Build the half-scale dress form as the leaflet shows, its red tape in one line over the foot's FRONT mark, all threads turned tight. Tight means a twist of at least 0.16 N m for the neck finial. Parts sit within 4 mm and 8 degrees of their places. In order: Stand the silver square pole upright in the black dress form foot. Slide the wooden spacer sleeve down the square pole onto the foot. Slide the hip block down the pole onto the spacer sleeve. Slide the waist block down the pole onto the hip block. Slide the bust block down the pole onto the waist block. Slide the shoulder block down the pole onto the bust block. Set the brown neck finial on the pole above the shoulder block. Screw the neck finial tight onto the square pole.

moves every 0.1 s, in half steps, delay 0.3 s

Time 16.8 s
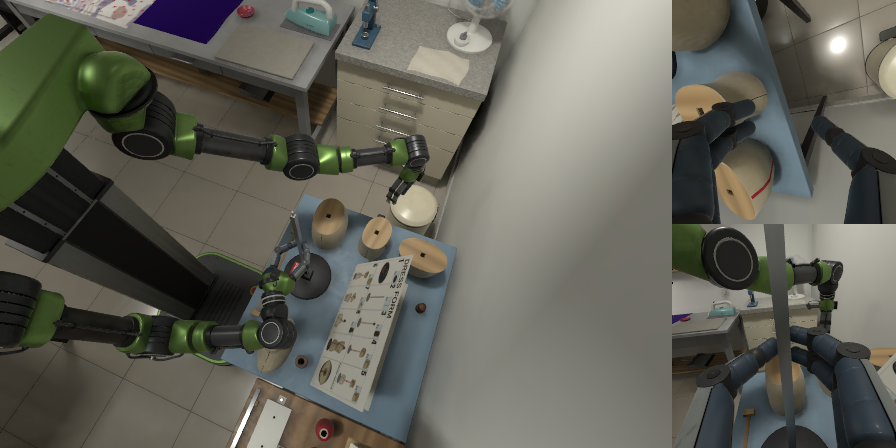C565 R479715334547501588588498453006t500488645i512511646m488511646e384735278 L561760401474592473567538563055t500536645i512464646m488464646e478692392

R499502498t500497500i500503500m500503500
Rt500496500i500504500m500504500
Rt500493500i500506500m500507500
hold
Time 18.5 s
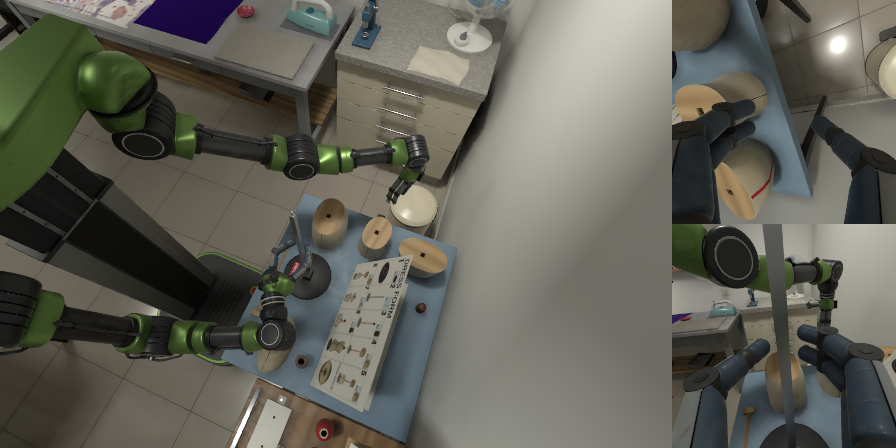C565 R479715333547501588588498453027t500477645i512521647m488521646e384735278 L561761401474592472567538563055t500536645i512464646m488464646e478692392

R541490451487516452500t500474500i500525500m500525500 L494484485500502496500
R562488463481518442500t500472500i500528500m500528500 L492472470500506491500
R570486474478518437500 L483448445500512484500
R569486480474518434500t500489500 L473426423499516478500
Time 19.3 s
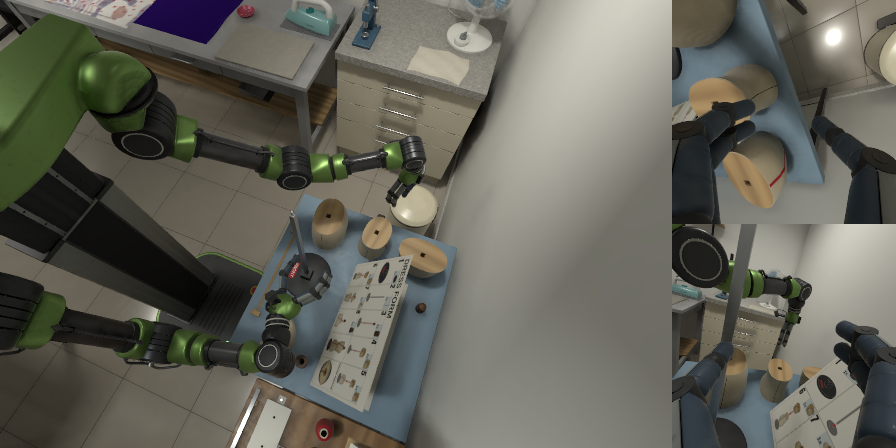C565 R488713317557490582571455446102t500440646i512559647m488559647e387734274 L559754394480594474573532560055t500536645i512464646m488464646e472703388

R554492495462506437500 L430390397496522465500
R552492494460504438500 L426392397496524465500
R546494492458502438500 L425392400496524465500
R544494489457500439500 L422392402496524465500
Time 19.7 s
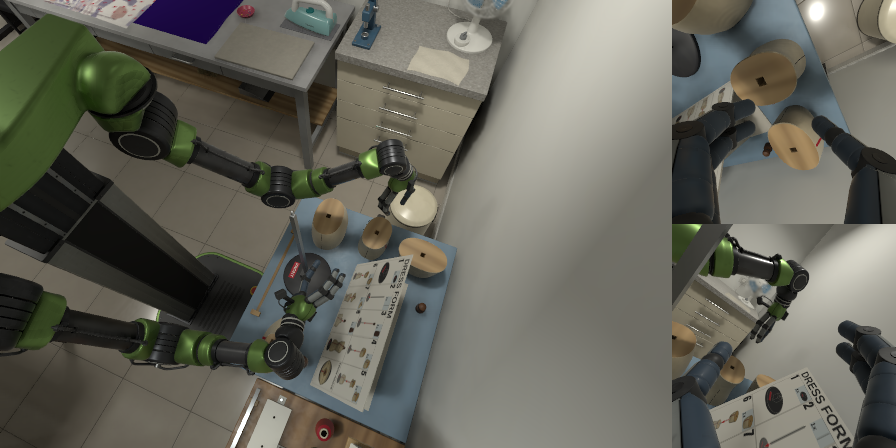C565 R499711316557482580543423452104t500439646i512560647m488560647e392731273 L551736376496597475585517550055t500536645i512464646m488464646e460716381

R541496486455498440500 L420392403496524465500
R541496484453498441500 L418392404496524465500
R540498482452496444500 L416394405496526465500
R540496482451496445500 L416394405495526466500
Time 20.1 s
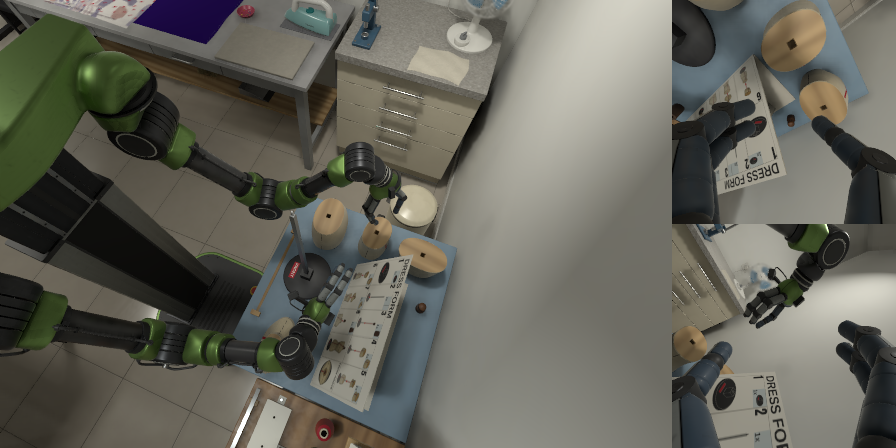C565 R508710315551482584511404473104t500439646i512560647m488560647e399728273 L539718360513595473593498538055t500536645i512464646m488464646e451723375

R541494479449494446500 L415398403495526466500
R542492476447494447500 L415402399496526468500
R544488473447492447500 L415412394498528471500
R545484470448492449500 L417424386500530475500
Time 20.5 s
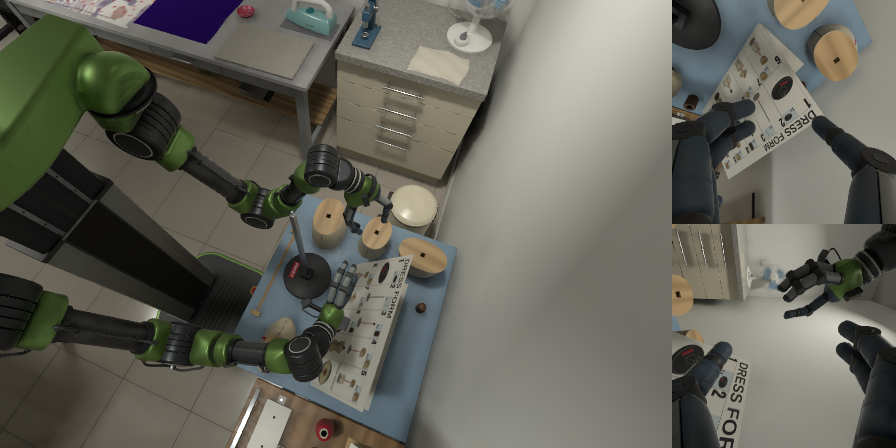C565 R515710312543490590478402500104t500439646i512560647m488560647e405724272 L526701344528591469595479525055t500536645i512464646m488464646e447725368

R548482466446490450500 L422450379502530483500
R547482462446490453500 L428480373504530491500
R545488458441488457500 L436522375505530502500
R543498455437490462500 L444558380505530509500
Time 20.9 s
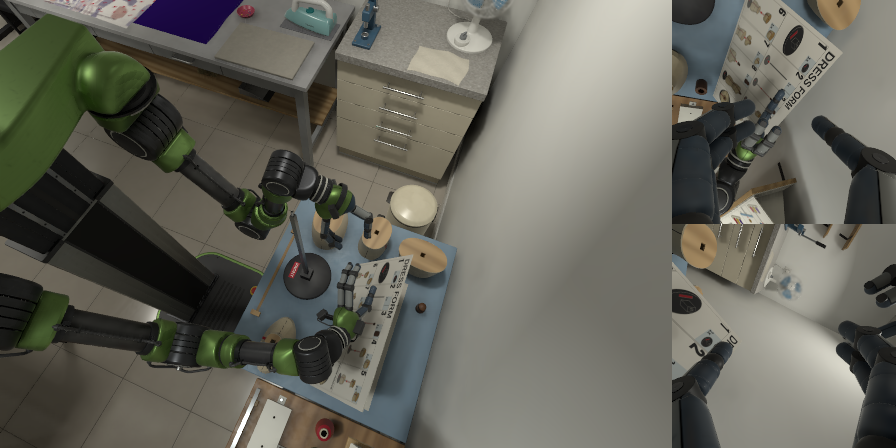C565 R523709308538506592449418526104t500439646i512560647m488560647e411720271 L512685327538584462592463510055t500536645i512464646m488464646e445724359

R537510452435490466500 L449590393506528515500
R533520449432492469500 L456612405504526519500
R528524448432494474500 L462626420502526520500
R523524451437496478500 L465636430500526521500
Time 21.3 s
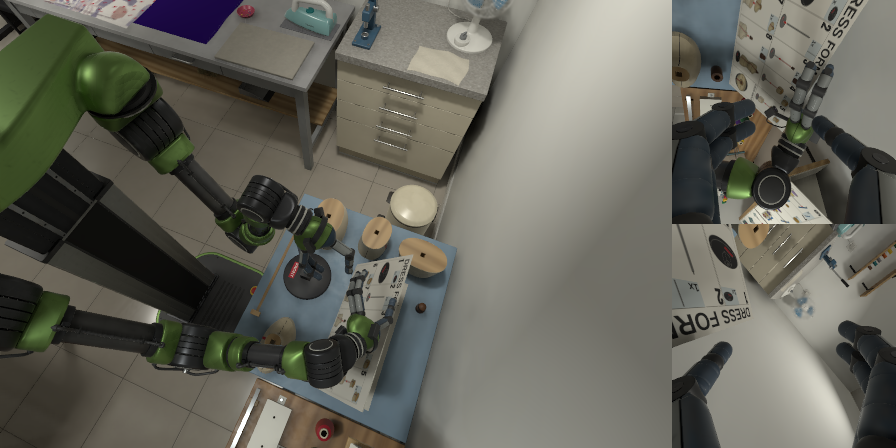C565 R531707301536527589429446545104t500439646i512560647m488560647e418714270 L501686305533585458592461493055t500536645i512464646m488464646e439725350

R516518459449498483500 L469640437498526522500
R511510471461498488500 L471644441498526522500
R506504483 L473646444497526523500
R502502492489500497500 L473648448497526523500
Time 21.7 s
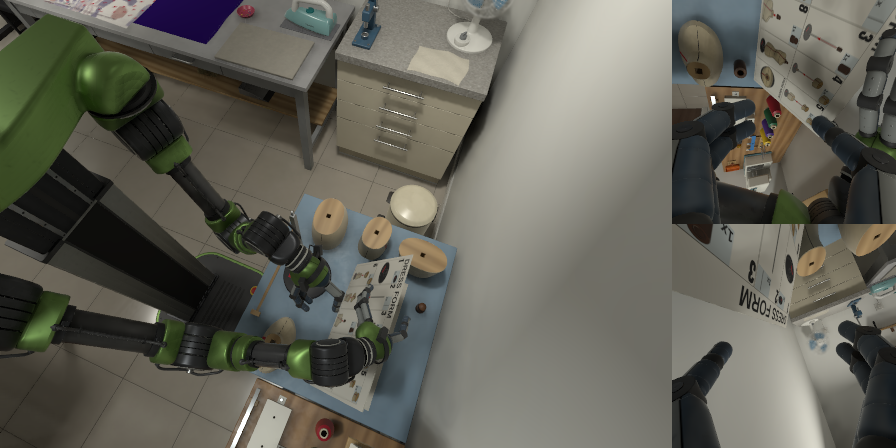C565 R536712291538553575420479556104t500439646i512560647m488560647e421711270 L494707291517589457593471478055t500536645i512464646m488464646e428731353

L472650451495526524500
L473650453496524525500
R497498502 L474644455495524524500
L475636459496522521500
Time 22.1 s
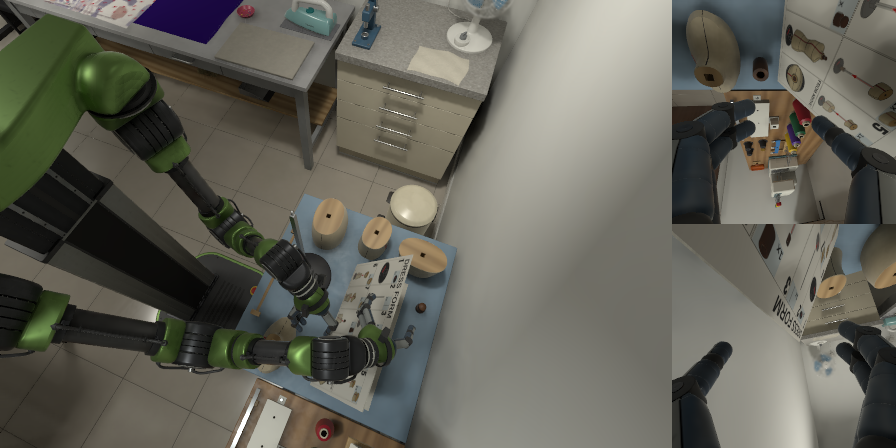C565 R538714287541564566419493558104t500439646i512560647m488560647e421710271 L489731281498589455592484464055t500536645i512464646m488464646e421734359

L480610468495518516500
L485580477497512511500
L490544487497506506500
hold
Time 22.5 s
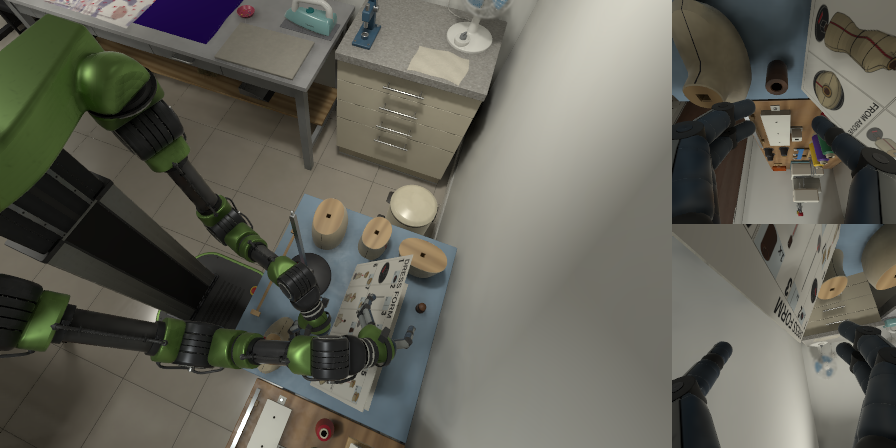C565 R538714287541564565419493558104t500439646i512560647m488560647e421711271 L484756273479587455587496451055t500536645i512464646m488464646e419736361

hold
hold
hold
hold
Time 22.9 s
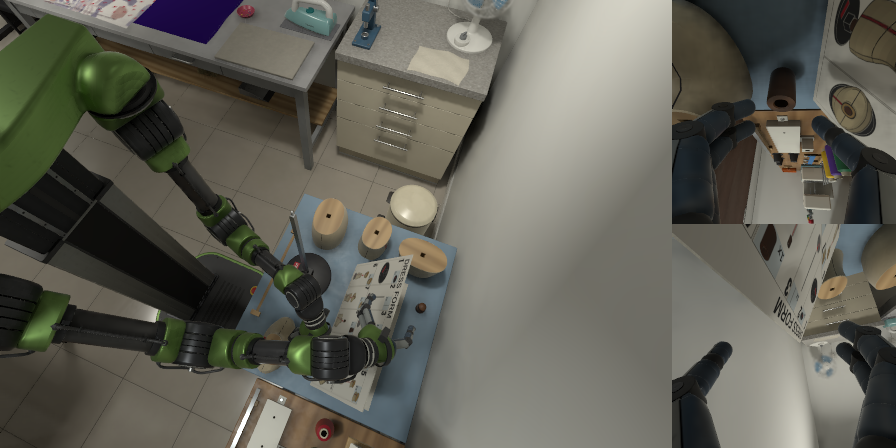C565 R538714287541564565419493558104t500439646i512560647m488560647e421711271 L482766269472585455584500446055t500536645i512464646m488464646e419735360

hold
L501500502
L503500501
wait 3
L495506498
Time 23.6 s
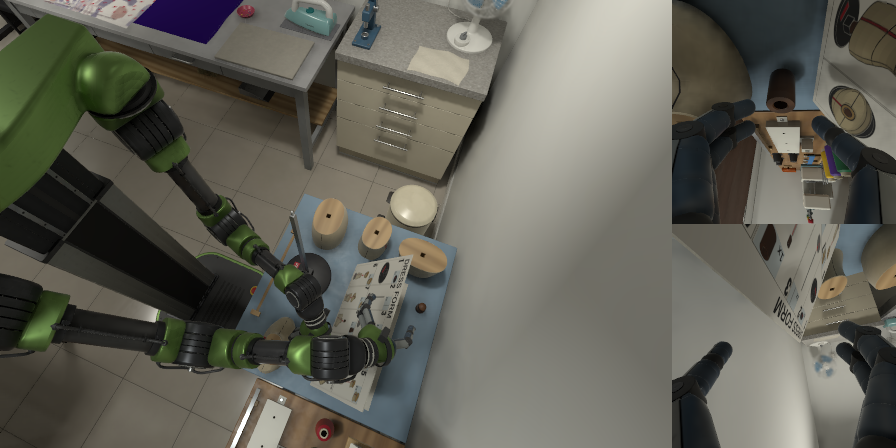C565 R538714287541564565419493558104t500439646i512560647m488560647e421711271 L482767270472585455585499447055t500536645i512464646m488464646e419735361

L493516495
L488534491
L485548486
L483556482501500502500
L482554480t500496500i500504500m500504500
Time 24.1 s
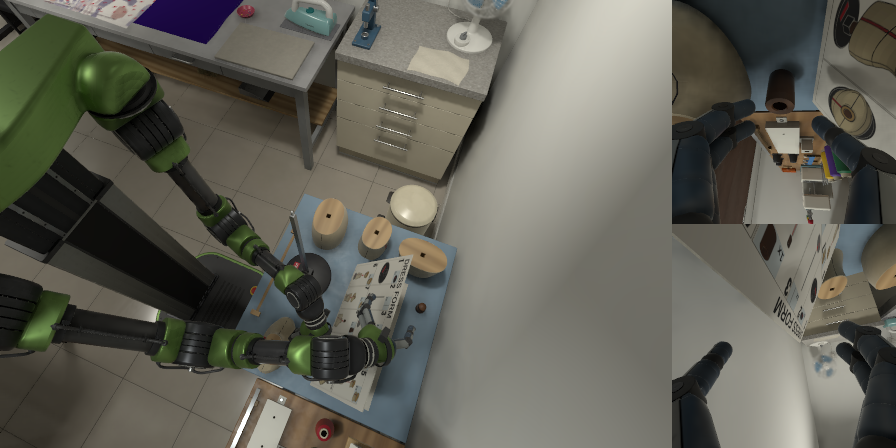C565 R538714287541564565419493558104t500439646i512560647m488560647e421711271 L482768269472585455585499447055t500536645i512464646m488464646e419735360

L487544485t500488500i500512500m500512500
L490530490t500488500
L494518494t500488500i500512500m500512500
Lt500497499i500502500m500502500
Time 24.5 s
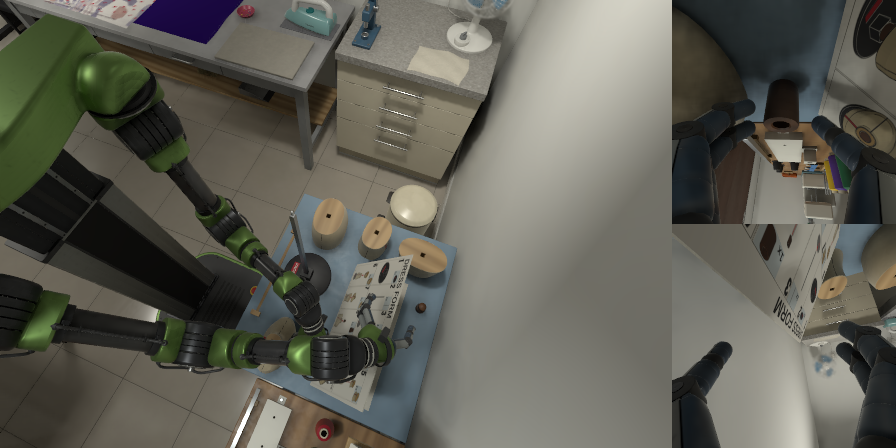C565 R538714287541564565419493558104t500439646i512560647m488560647e421711271 L480776266471585456584500446054t500536645i512465646m488465646e418736360

Lt500490497i500507498m500507498
Lt500482493i500513496m500514496
Lt500477490i500518494m500519494
Lt500479491
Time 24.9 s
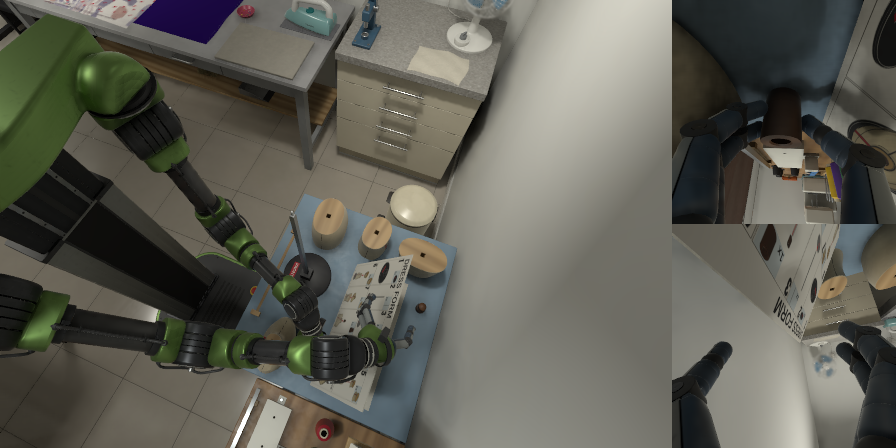C565 R538714287541564565419493558104t500439646i512560647m488560647e421711271 L479781265471585456584501447031t500524646i512476646m488476647e418736360

Lt500479491i500518494m500520493
Lt500479492
R499488498
R499472494500502500500
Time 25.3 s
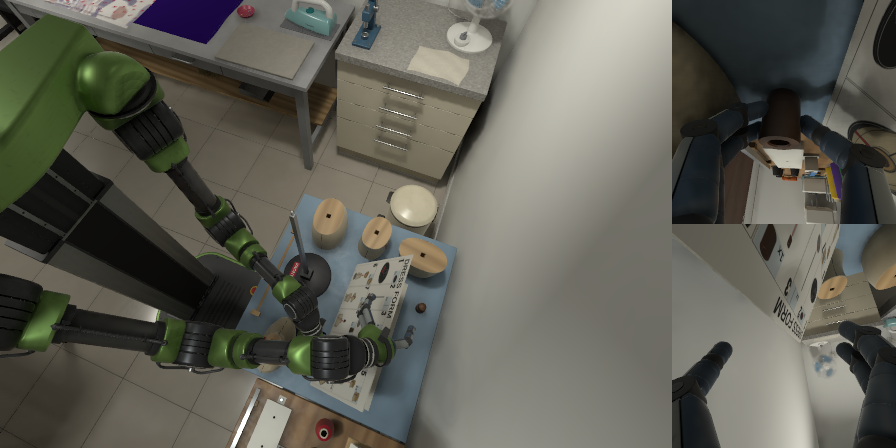C565 R538714287541564565419493558104t500439646i512560647m488560647e421711271 L479781265471585456584501447027t500521644i512477646m488476646e418736360

R502440487
R504404479499504498500
R508372473499506498500 L498492501
R507352468497508499500 L498482501
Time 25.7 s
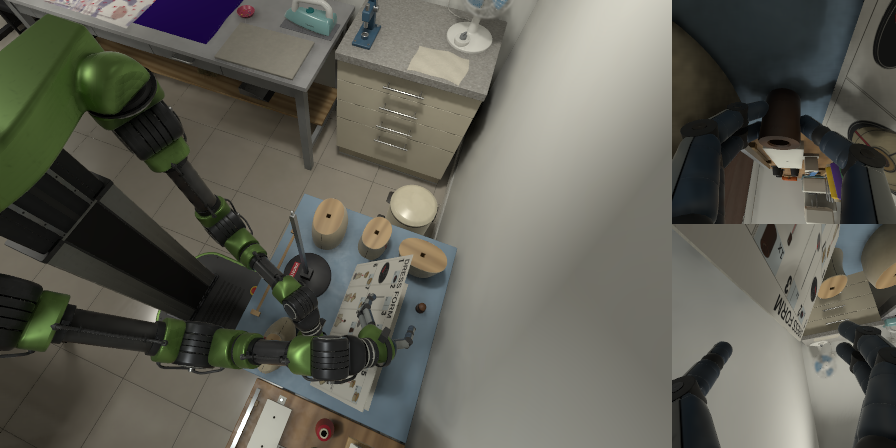C565 R538712287541564565419493558104t500439646i512560647m488560647e422710271 L479781265471585456585501447027t500521644i512478646m488476646e418736360

R508344466497508499500 L497462499
R505338465497508499500 L498438497
R505338465499508498500 L500410488
R503338464498510497500 L501386477501502502500
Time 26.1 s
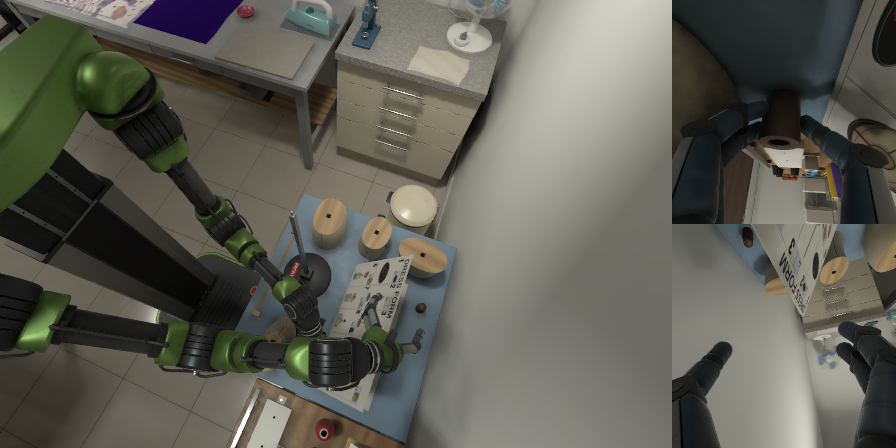C565 R539694283544564564421493561104t500439646i512560647m488560647e428703268 L479780265471585456584501447027t500521644i512478646m488476646e418736360

R503340464500510496500 L501368465
R501340465499508494500 L500356456502504503500
R501340465499508494500 L500350452
R498340464498508492500 L498348451504504503500
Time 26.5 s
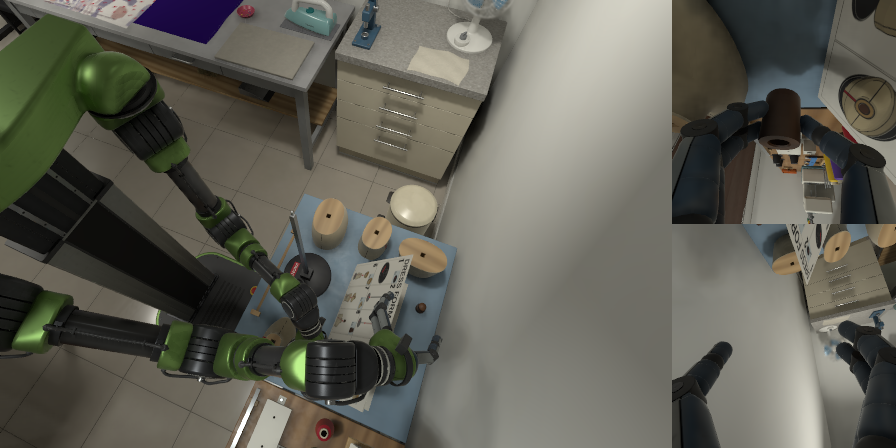C565 R541667276547564561424495565104t500439646i512560647m488560647e437688265 L479767263471585456584501447027t500521644i512478646m488476646e419735358

R496340465500508491500 L497346449
R495340466500508488500 L496344452
R492340465500508488500 L494344453
R489340465500510488500 L492344454501500502500
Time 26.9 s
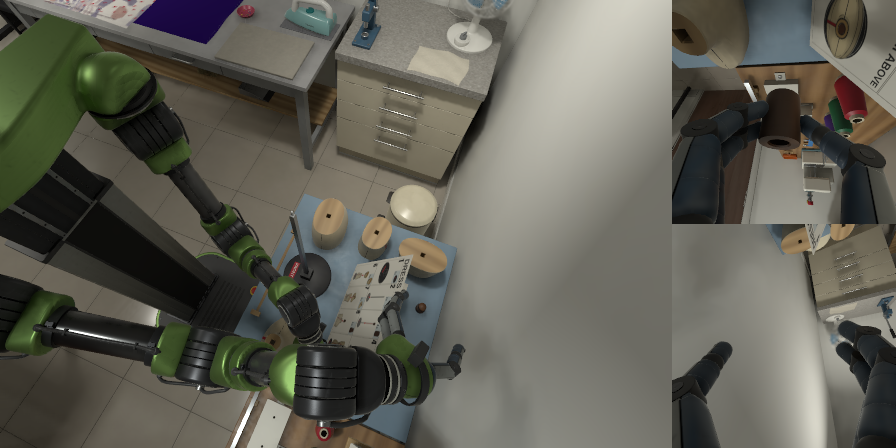C565 R542641270552563558427498568104t500439646i512560647m488560647e443670261 L479743255469585457584502445027t500521644i512478646m488476646e427729348

R487340461499510487500 L492344457
R485342460501508486500 L490344458
R482348448502508483500 L487344461
R479360434505506484500 L486342462
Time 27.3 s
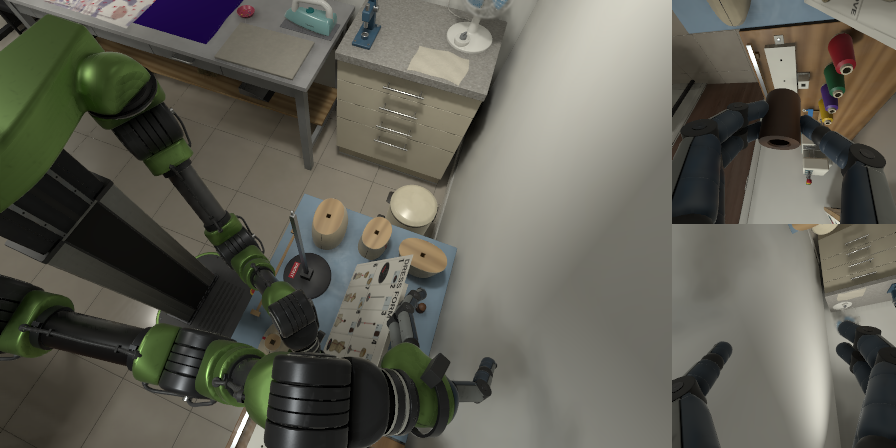C565 R541614264559559555430502572104t500439646i512560647m488560647e445650258 L479717247469585458583503445027t500521644i512478646m488476646e435719334

R475378411506506483500 L484342463
R472398389511504482500 L485342465
R470420370513504481500 L483346466500498500500
R468438357515504482500 L482352469
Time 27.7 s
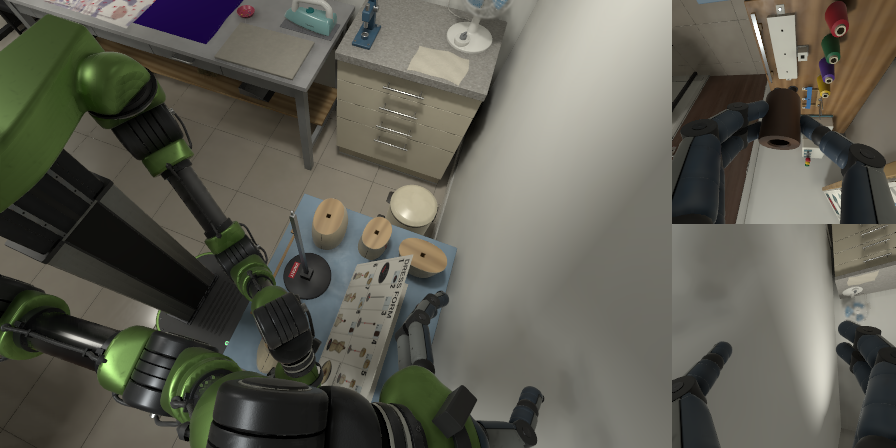C565 R539588255566554553434507575104t500439646i512560647m488560647e443630253 L477691240468585458583504445027t500521644i512478646m488476646e442704321

R462452351517504481500 L484370475t500480493m500521493
R457464350519504480500 L488400484
R452472355519504480500 L491436492
R449480361520506479500 L495466498
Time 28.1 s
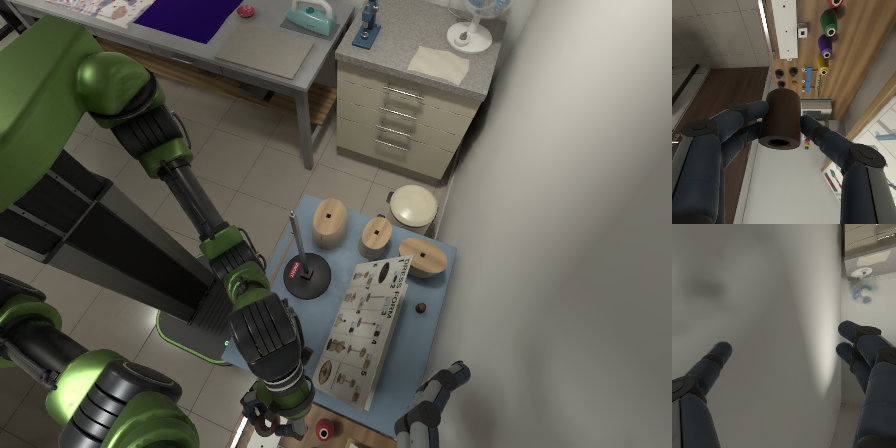C565 R535573235572543555436509577104t500439646i512560647m488560647e435618241 L474665234468585458583504445027t500521644i512478646m488476646e446685310

R451486381517506481500 L497486502497498499500
R461492410514506485500
R473494444508504491500
L500498504500500500500
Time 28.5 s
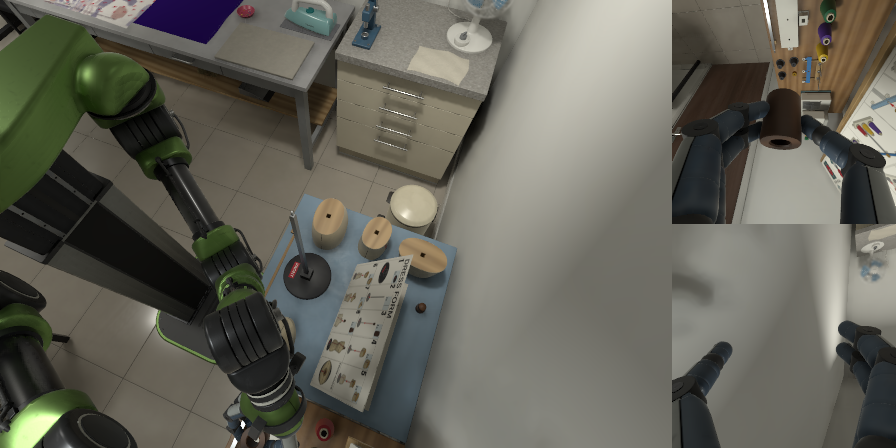C565 R527568209577529557439507579104t500439646i512560647m488560647e426616227 L473652231469585458584504445027t500522644i512478646m488477646e447674305

hold
hold
hold
hold
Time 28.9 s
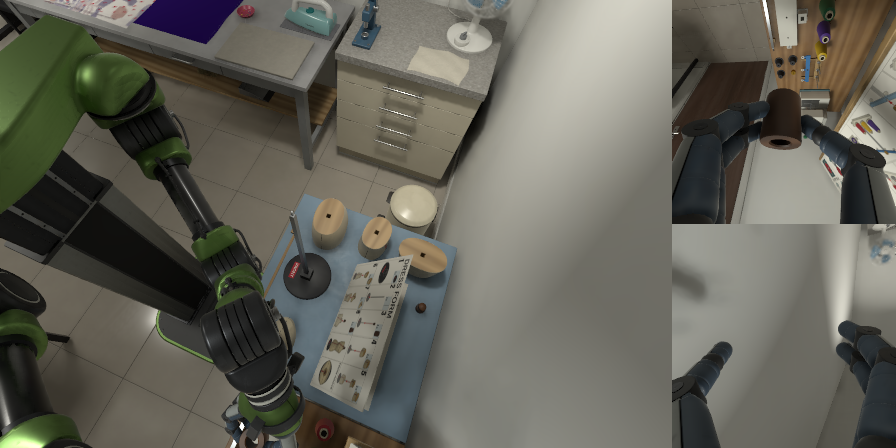C565 R522567196580520557441506581104t500439646i512560647m488560647e421617220 L473652231469585457584503446027t500522644i512478646m488477646e447674305

hold
hold
L498498505
R497498511 L498498508
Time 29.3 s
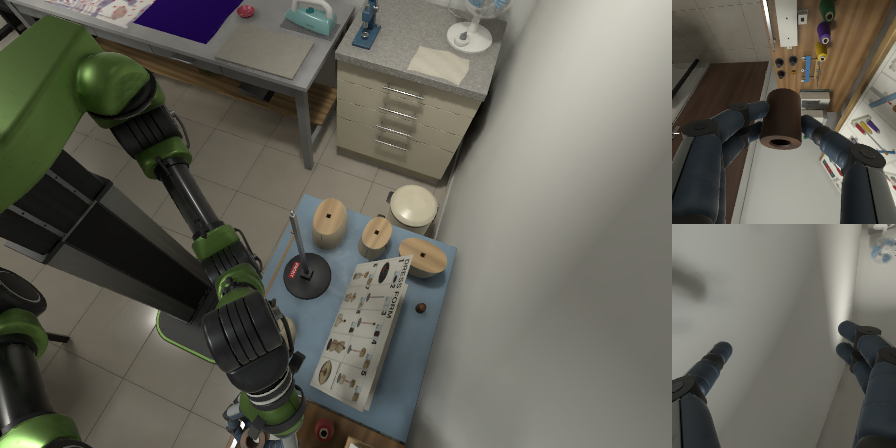C565 R522566196580520556442506581104t500439646i512560647m488560647e421617220 L473652231469585458584504446027t500522644i512478646m488477646e447674305

hold
R497500511
hold
hold
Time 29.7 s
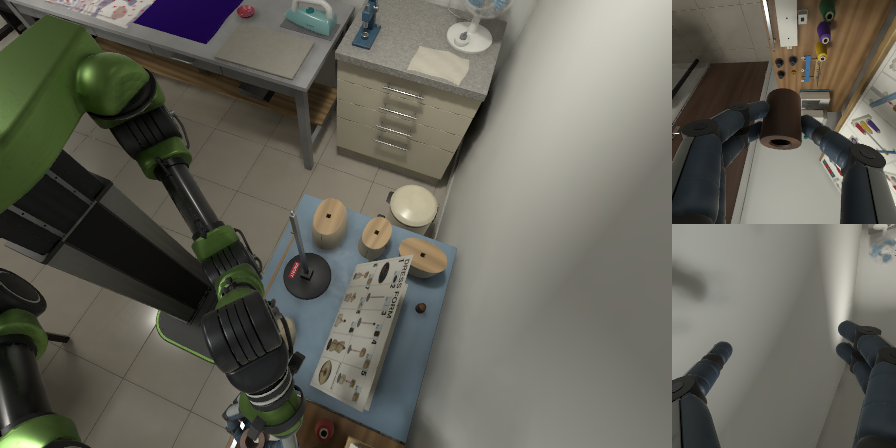C565 R522566196580520556442506581104t500439646i512560647m488560647e421617220 L473652231469585458584504446027t500522644i512478646m488477646e447674305

hold
hold
B498505500
B496513500
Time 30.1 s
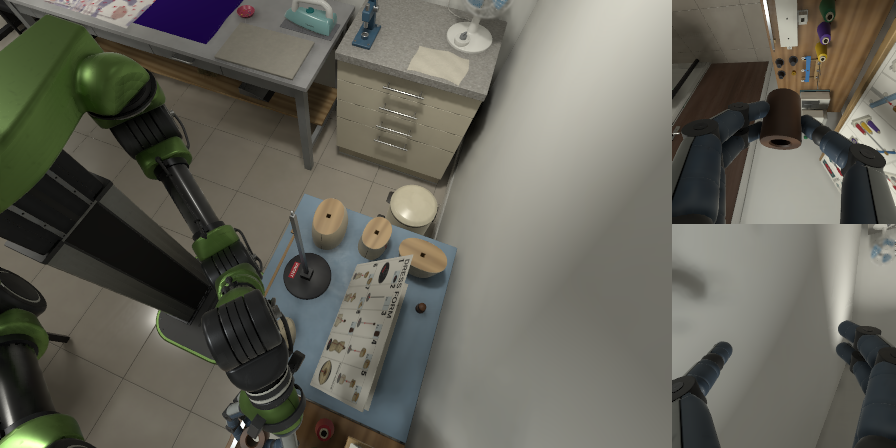C565 R522567197580520556442506581104t500439646i512560647m488560647e421618220 L473652231469585458584504446027t500522644i512478646m488477646e447674306

B493522500
B490531500
B487540500
B484548500
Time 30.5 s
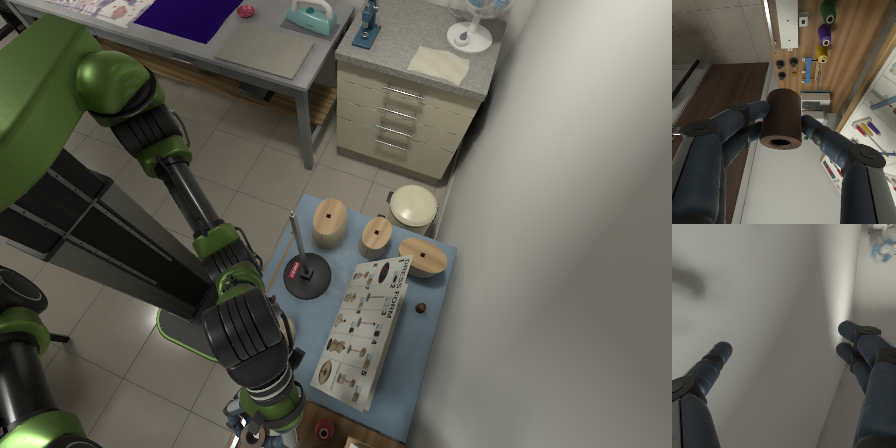C565 R522567199580520556442506581104t500439646i512560647m488560647e422618222 L473652234469585458584504446027t500522644i512478646m488477646e447674308

B482554500
B480559500
B480563500
B479566500
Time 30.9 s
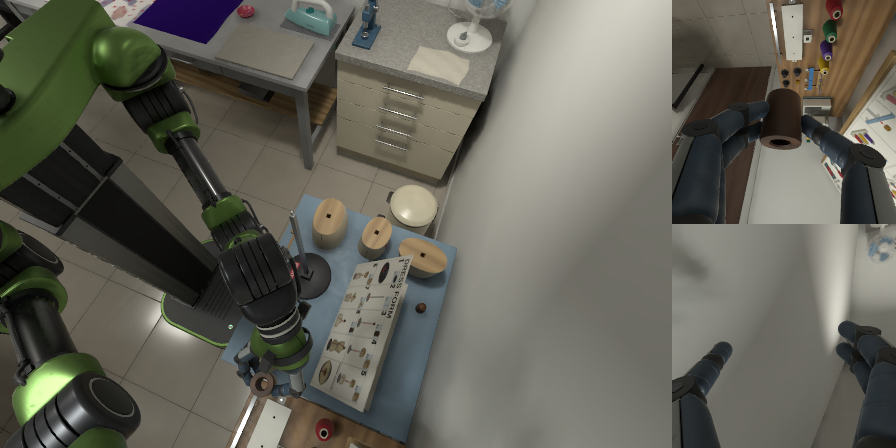C565 R524566219580520557441506581104t500439646i512560647m488560647e423618239 L475652253469585458584504446027t500522644i512478646m488477646e449674325

B478568500
R498498505 B477568500
L497498504 B478567500
B479565500
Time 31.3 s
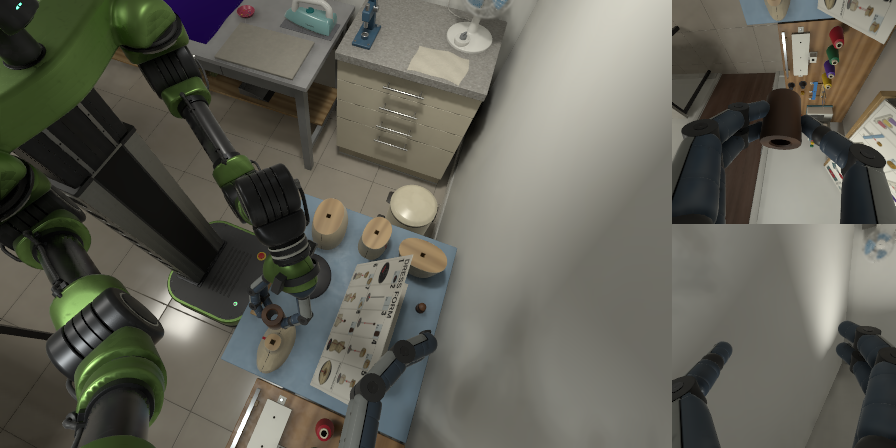C565 R527567246580520556442506581104t500439646i512560647m488560647e426618266 L477652281469585458584504446027t500522644i512478646m488477646e452674352

B480561500
B482555500
B484549500
B487542500
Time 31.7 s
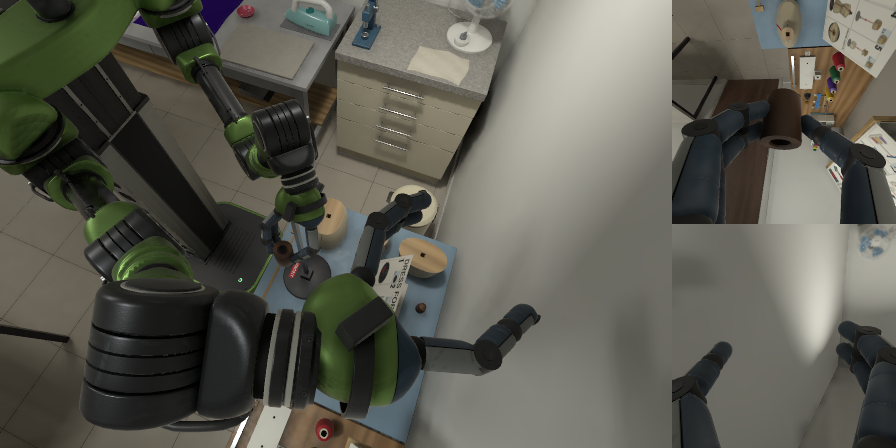C565 R529566276580520556442506581104t500439646i512560647m488560647e428618295 L480652311469585458584504446027t500522644i512478646m488477646e454674381

B489534500
B492525500
B494516500
hold
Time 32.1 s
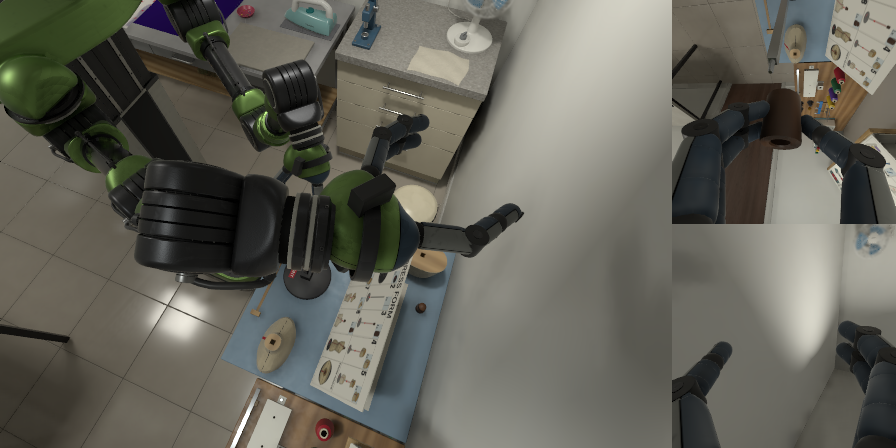C565 R532566297580520556442506581104t500439646i512560647m488560647e430618317 L482652331469585457584504446027t500522644i512478646m488477646e456674403

hold
hold
hold
hold
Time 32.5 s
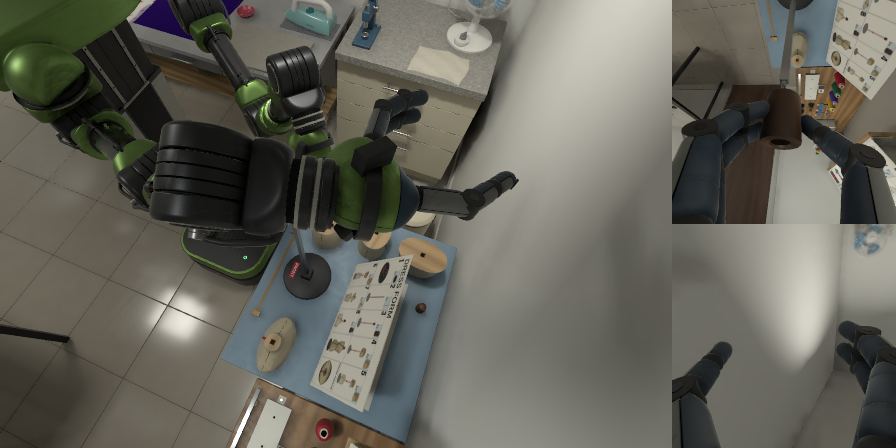C565 R532566303580520556442506581104t500439646i512560647m488560647e431618325 L482651338469585457584504446027t500522644i512478646m488477646e457674411

hold
hold
hold
hold
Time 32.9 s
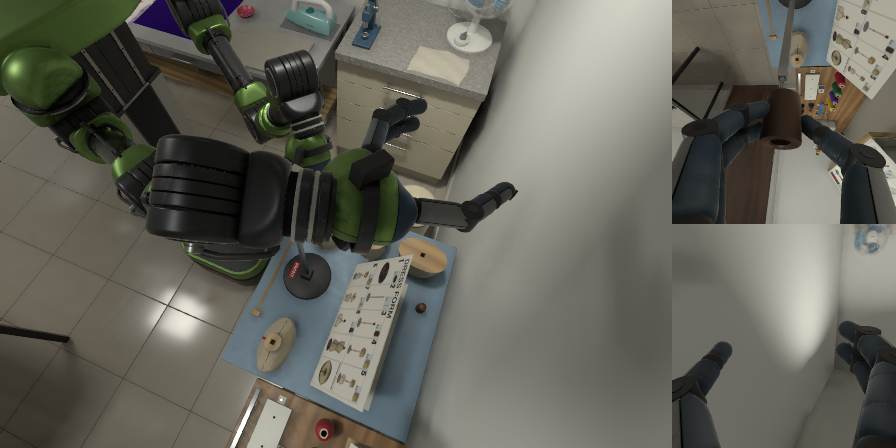C565 R532567301580520556442506581104t500439646i512560647m488560647e431618325 L482652336469585458584504446027t500522644i512478646m488477646e457674411

hold
hold
hold
hold
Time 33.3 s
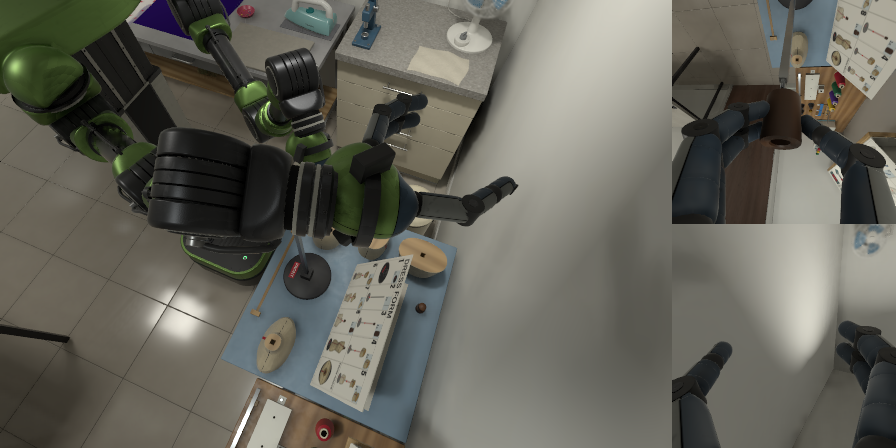C565 R532567302580520556442506581104t500439646i512560647m488560647e431618325 L482652337469585458584504446027t500522644i512478646m488477646e457674411

R497498506 L498496501
L497496495
L497496490
L497498490
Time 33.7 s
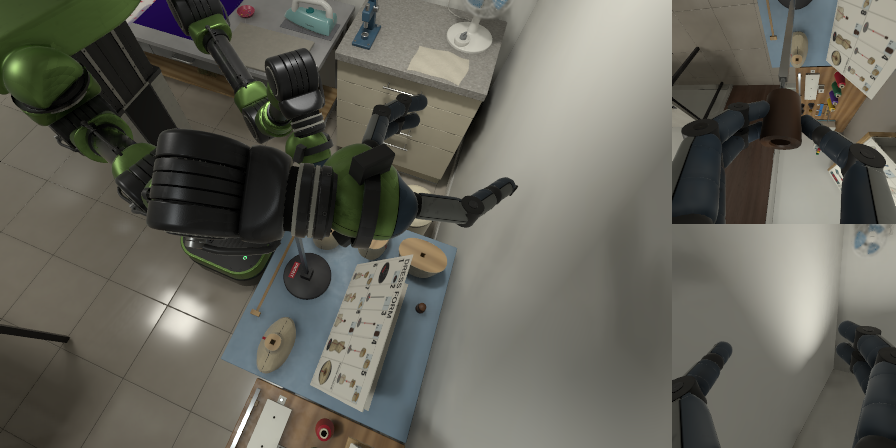C565 R532566302580520556442506581104t500439646i512560647m488560647e431618325 L482652337469585458584504446027t500522644i512478646m488477646e457674411

L497498495
hold
hold
hold
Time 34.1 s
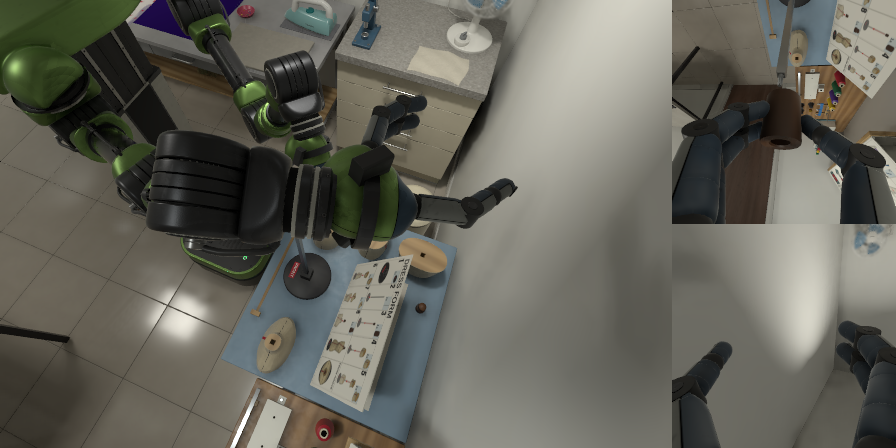C565 R532567302580520556442506581104t500439646i512560647m488560647e431618325 L482652335469585458584504446027t500522644i512478646m488477646e456673410

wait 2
L499502503499500498500
L499508503
L501518502500500496500t500480493m500521492
L501532502499500494500
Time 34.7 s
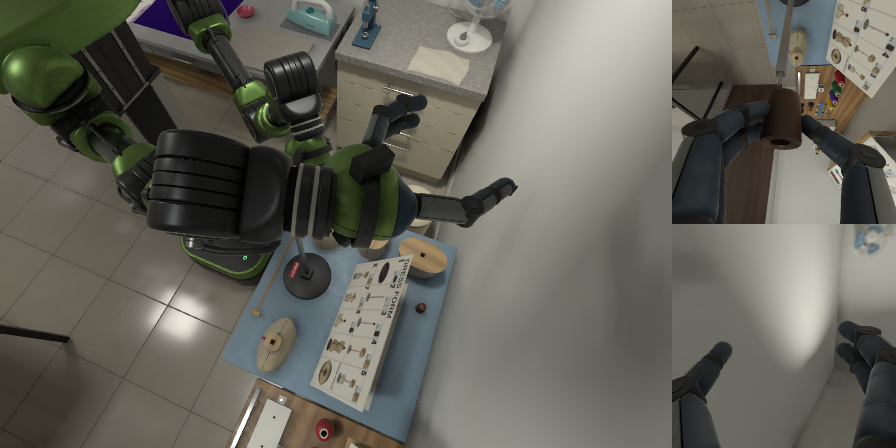C565 R532567302580520556442506581104t500439646i512560647m488560647e431618325 L482651334469585458584504446027t500522644i512478646m488477646e456673410

L501546502
L498560501
L497578502
L498606501t500479492i500514495m500519493
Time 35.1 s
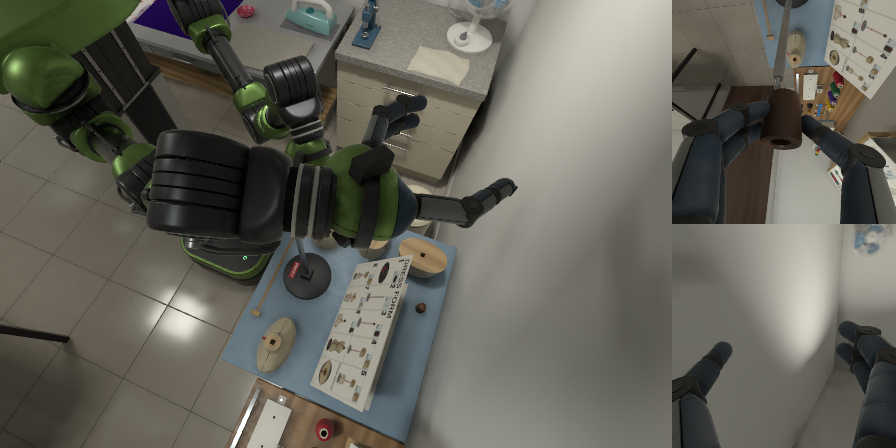C565 R532567302580520556442506581104t500439646i512560647m488560647e431618325 L482654334471586458584502446027t500522645i512479646m488477646e455676410

L497626499t500479492i500506498m500521492
L496638497i500498501m500524491
L495644498t500489496i500505500m500508500
L494642501t500499501i500503501m500499504
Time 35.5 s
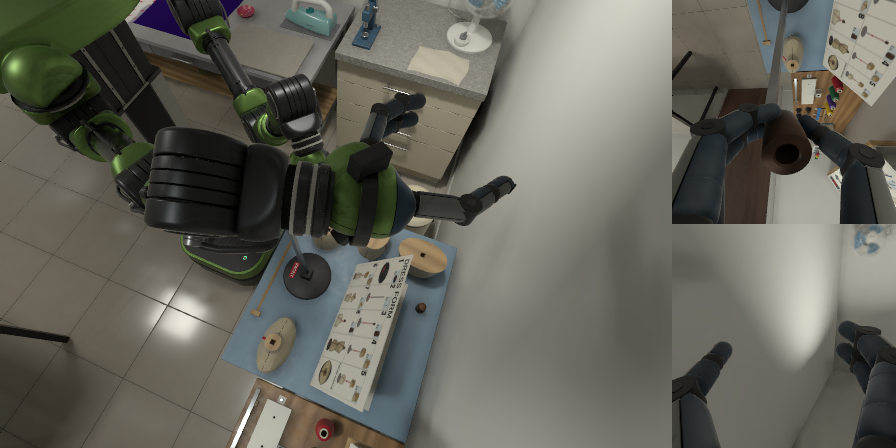C565 R531566302580520556442506581104t500439646i512560647m488560647e431618325 L482665334472586457584500446021t500521644i512490642m488476645e454685413

L495642503t500505503i500501501m500494505
L494644501t500507504i500496502m500493504
L496648500t500515506i500489504m500484506
L495646498m500481507
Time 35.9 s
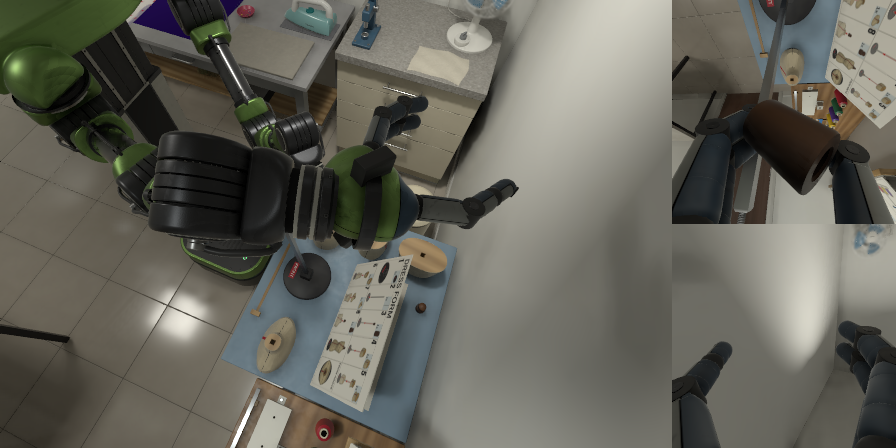C565 R532567302580520556442506581104t500439646i512560647m488560647e431618325 L483689334472586457584501446000t500503639i512493642m488496640e449700420

L495606498m500481506
L493558499m500483505
Lm500485504
hold
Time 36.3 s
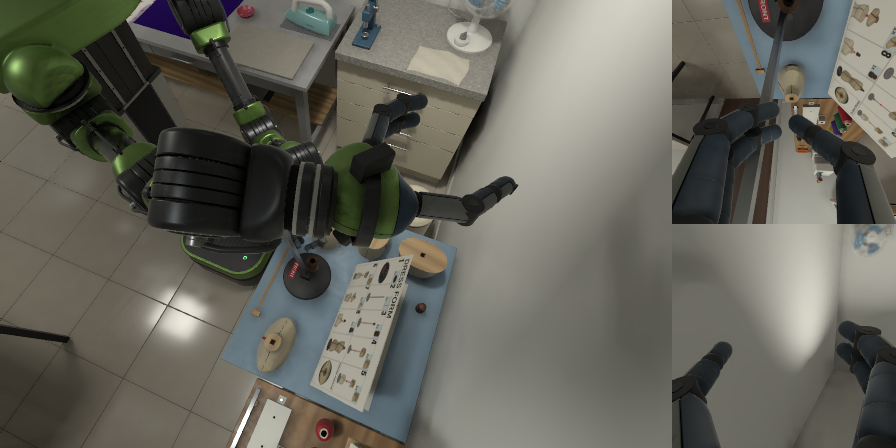C565 R532567302580520556442506581104t500439646i512560647m488560647e431618325 L483713334472586457584501446012t500516645i512485646m488489644e444711429

Lm500487503
L498498501
hold
hold
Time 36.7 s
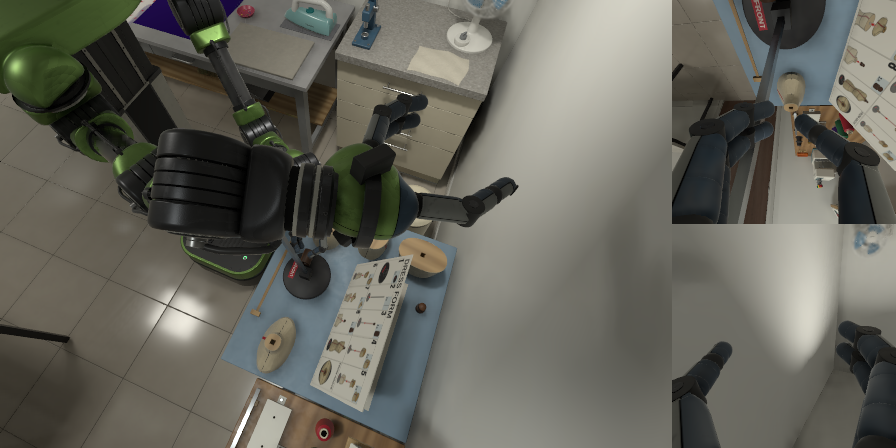C565 R532567302580520556442506581104t500439646i512560647m488560647e431618325 L483720334472586457584501446020t500519646i512482647m488482647e442714431

L494498501
hold
Lm500490502
hold
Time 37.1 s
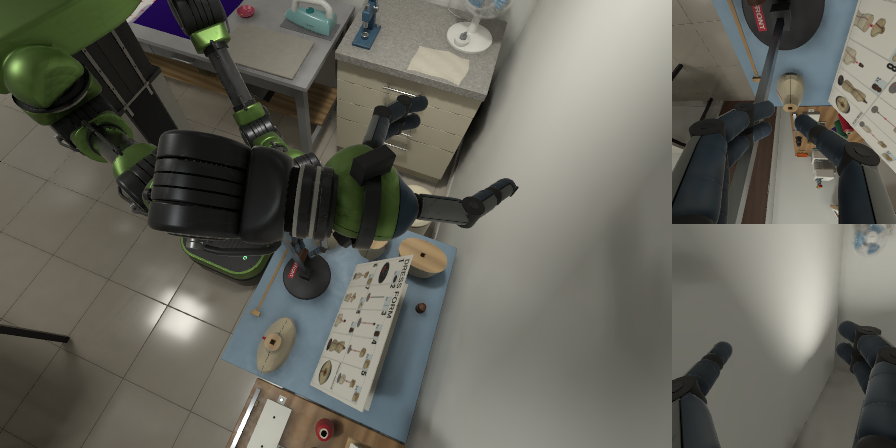C565 R532567302580520556442506581104t500439646i512560647m488560647e431618325 L484720334472586457584501446021t500519646i512482647m488481647e442714431

Lm500491502
hold
Lt500501500i500499500m500490501
L495498503
